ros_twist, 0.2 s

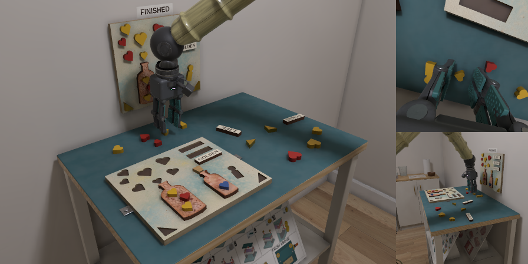R 834 40 49, 11 -1 -99, 10 100 0, 38. Base. Camera 157 582 477, 63 -62 -47, -71 -70 -2

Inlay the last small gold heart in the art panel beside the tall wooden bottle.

twist: {linear: {x: 0.011, y: 0.013, z: 0.052}, angular: {x: -0.03, y: 0.04, z: 0.79}}
gripper: {position: 0.044}
cmd_vel: {linear: {x: 0.000, y: 0.000}, angular: {z: 0.00}}
